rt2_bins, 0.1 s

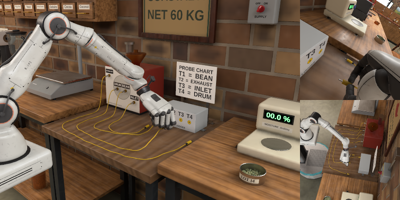R 635 -328 41, 13 -2 -99, -10 -100 1, 0, tips 24 54 154, 26 78 156, 9 61 93, -14 58 83, -30 58 75. Camera -430 -994 580, 78 55 -30, 57 -82 0

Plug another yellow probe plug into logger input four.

0 135 117 130 128 129 126 255 128 128 128 128 128 128 128 128 128 128 128 128 128 128 128
